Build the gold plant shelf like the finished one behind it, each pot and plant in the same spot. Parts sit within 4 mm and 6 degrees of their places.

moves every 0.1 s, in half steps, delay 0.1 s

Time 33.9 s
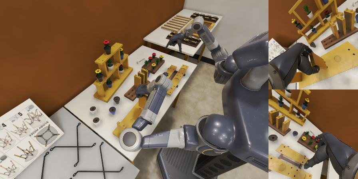C548 R570638482500600500417500555071t515488623i515605624m506543574r490540566l479539559e650638458 L507663386499600502583502445035t515487624i515420625m506455563r490457556l478459551e491637306

hold
hold
hold
L501508498500498500500
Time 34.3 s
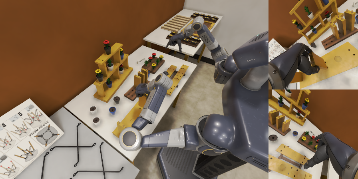C548 R570638482500600500417500555071t515488623i515605624m506543574r490540566l479539559e650638458 L507662386499600502583502445035t515487624i515420625m506455563r490457556l478459551e491636307

L501520498
L501526498500498500500
L501528496
L501524496502498501500
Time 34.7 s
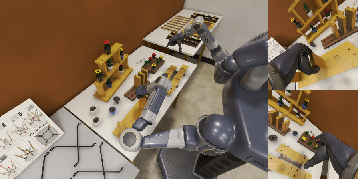C548 R570638482500600500417500555071t515488623i515605624m506543574r490540566l479539559e650638458 L507666386499600502584502446035t515487624i515420625m506455563r490457556l478459551e491638307

L501520498
L501514498e499502494
L501510496
hold
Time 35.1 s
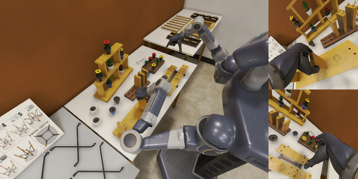C548 R570638482500600500417500555071t515488623i515605624m506543574r490540566l479539559e650638458 L507670386498600503584503446034t515487624i515420625m506455563r490457556l478459551e491640306

hold
L501502498
L501494498
L501478496
L501462496
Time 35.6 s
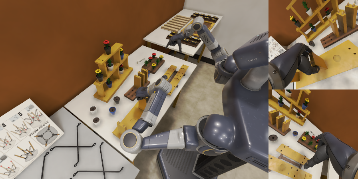C548 R570638482500600500417500555071t515488623i515605624m506543574r490540566l479539559e649638458 L507669386498600502584503446035t515487624i515420625m506455563r490457556l478459551e491640306

L502464497
L501474498
L501486498
hold
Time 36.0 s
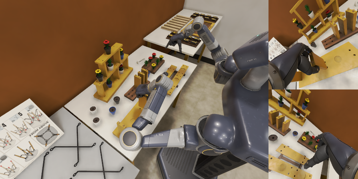C548 R570638482500600500417500555071t515488623i515605624m506543574r490540566l479539559e650638458 L507663386498600502584503446035t515488624i515420625m506455563r490457556l478459551e491637307

hold
L501514496501500498500
L501528496
L501532496e503518487
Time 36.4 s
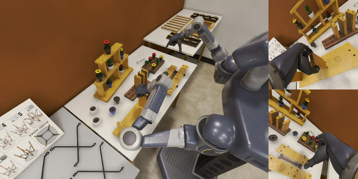C548 R570638482500600500417500555071t515488623i515605624m506543574r490540566l479539559e650638458 L507662386498600502584503446035t515488624i515420625m506455563r490457556l478459551e491637307

L500530497502502501500e503512487
L501522498e502510491
L501514498e501508496
hold
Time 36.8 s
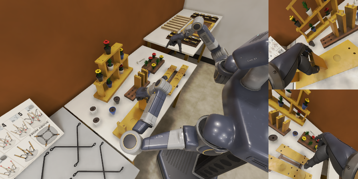C548 R570638482500600500417500555071t515488623i515605624m506543574r490540566l479539559e650638458 L507669386498600503584503446035t515488624i515420625m506455563r490457556l478459551e491640305

L500510497
hold
hold
L500502497
L500494497
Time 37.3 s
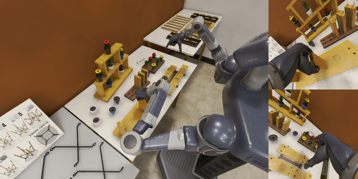C548 R570638482500600500417500555071t515488623i515605624m506543574r490540566l479539559e649638458 L507670386498600504584503446035t515488624i515420625m506455563r490457556l478459551e491641304

L497482498
L497470498
L497472498
L498484496
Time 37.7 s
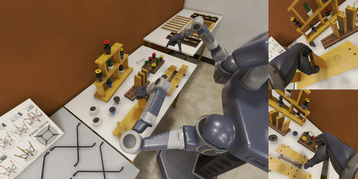C548 R570638482500600500417500555071t515488623i515605624m506543574r490540566l479539559e649638458 L506666386499600503584503446035t515488624i515420625m506455563r490457556l478459551e491639305

hold
hold
L500498497
hold
L501500498
